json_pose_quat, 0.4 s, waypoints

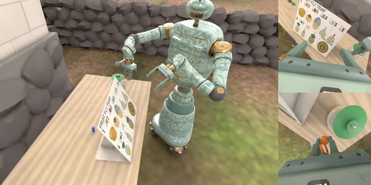R 542 -126 985, 1 1 -100, 16 -99 0, 26. L 508 93 1067, 85 -18 -49, -17 -98 6, 110. Base. Camera 1105 699 1631, -50 -61 -62, -80 60 5
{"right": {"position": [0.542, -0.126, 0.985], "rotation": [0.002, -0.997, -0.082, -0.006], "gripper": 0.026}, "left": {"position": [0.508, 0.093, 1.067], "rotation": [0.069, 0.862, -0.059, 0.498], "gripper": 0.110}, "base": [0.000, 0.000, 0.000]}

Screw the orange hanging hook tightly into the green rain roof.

{"right": {"position": [0.569, -0.190, 1.024], "rotation": [-0.001, -0.987, -0.161, -0.002], "gripper": 0.021}, "left": {"position": [0.511, -0.007, 1.030], "rotation": [0.105, 0.814, -0.104, 0.562]}}
